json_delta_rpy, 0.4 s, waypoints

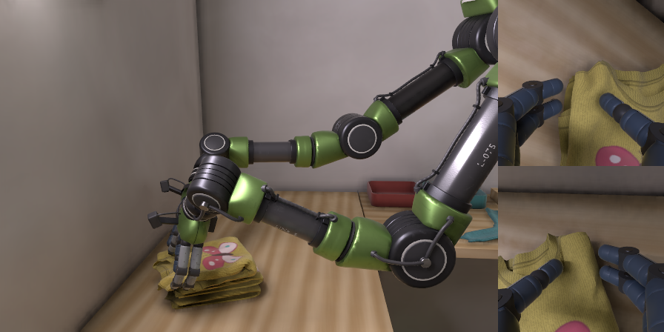R 746 149 71, 36 28 -89, 35 -93 -16, 35, tips 0 -27 145, 12 26 147, -12 26 146. L 667 281 73, 31 1 -95, 53 -83 17, 36, tips 0 27 146, 12 -26 147, -12 -26 147. Base. Camera 283 991 467, 31 -92 -23, -95 -31 -3

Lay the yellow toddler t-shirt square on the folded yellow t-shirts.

{"right": {"position": {"x": 3.9, "y": 1.3, "z": -15.2}, "thumb": {"thumb_x": 0.0, "thumb_y": 0.1, "thumb_z": 0.1}, "index": {"index_x": 0.0, "index_y": 0.2, "index_z": -0.3}, "middle": {"middle_x": 0.0, "middle_y": 0.4, "middle_z": 0.1}}, "left": {"position": {"x": 3.5, "y": 1.3, "z": -15.1}, "rotation": {"roll": 0.0, "pitch": 0.0, "yaw": -0.1}, "thumb": {"thumb_x": 0.0, "thumb_y": -0.2, "thumb_z": 0.2}, "index": {"index_x": 0.0, "index_y": -0.4, "index_z": 0.4}, "middle": {"middle_x": 0.0, "middle_y": 0.3, "middle_z": 0.2}}, "base": {"forward": 0.2, "left": 0.1, "turn_left": 0.0}}
